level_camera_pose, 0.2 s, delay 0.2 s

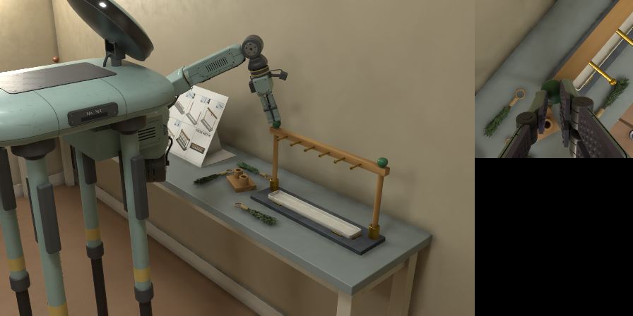R 127 597 1748, 31 95 -4, -14 0 -99, 13. Base. Camera 892, 0 40 92, 100 -1 0
R532649687531595496486500401013 B500500500

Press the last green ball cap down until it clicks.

R532653687
